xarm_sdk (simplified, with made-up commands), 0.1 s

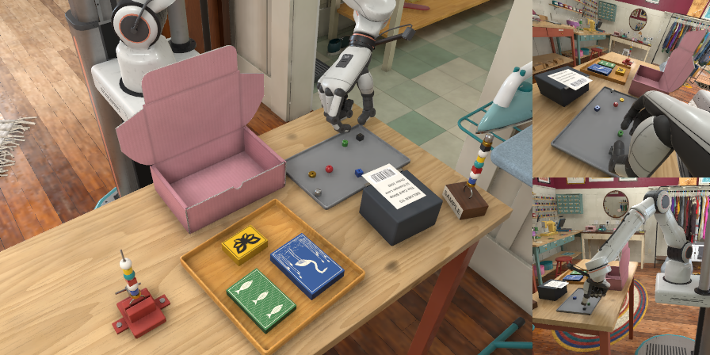R 520 322 43, 36 -1 -93, 2 -100 1, 14, tips 24 41 154, 24 92 157, 9 62 105, -14 57 94, -31 56 85. Base. Camera 1176 -416 782, -59 42 -68, 58 81 0
arm.set_servo_cartesian([520.4, 322.0, 43.4, 179.1, -21.2, 1.3])
arm.set_gripper_position(88)
arm.move_thumb(24.2, 41.5, 154.4)
arm.move_index(24.3, 92.0, 156.7)
arm.move_middle(8.8, 61.8, 105.5)
arm.move_ring(-13.8, 57.1, 93.7)
arm.move_little(-30.5, 55.7, 84.8)
base.move(0.0, 0.0, 0.0)

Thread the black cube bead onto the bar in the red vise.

arm.set_servo_cartesian([522.4, 337.5, 26.0, 179.8, -21.0, 1.4])
arm.set_gripper_position(87)
arm.move_thumb(24.6, 40.8, 154.4)
arm.move_index(24.7, 91.1, 156.5)
arm.move_middle(8.8, 62.1, 105.7)
arm.move_ring(-13.8, 57.2, 93.9)
arm.move_little(-30.2, 55.5, 84.3)
base.move(-0.1, 0.0, 0.0)
